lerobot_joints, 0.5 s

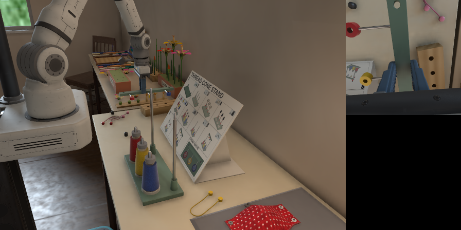R joints -37 34 118 0 28 -142, 428 280 160, 1 0 -100, 0 100 0, 23. Torso joints 590. Base. Camera 156 -894 576, 31 86 -41, 94 -34 1
{"j1.pos": -37.3, "j2.pos": 33.7, "j3.pos": 118.2, "j4.pos": -0.5, "j5.pos": 27.7, "j6.pos": -142.5, "grip.pos": 21, "t1.pos": 590.2, "forward.pos": 0.0, "left.pos": 0.0, "turn_left.pos": 0.0}

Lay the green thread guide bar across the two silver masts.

{"j1.pos": -32.5, "j2.pos": 16.2, "j3.pos": 120.0, "j4.pos": -0.1, "j5.pos": 43.5, "j6.pos": -141.2, "grip.pos": 13, "t1.pos": 590.1, "forward.pos": 0.1, "left.pos": 0.0, "turn_left.pos": 0.0}
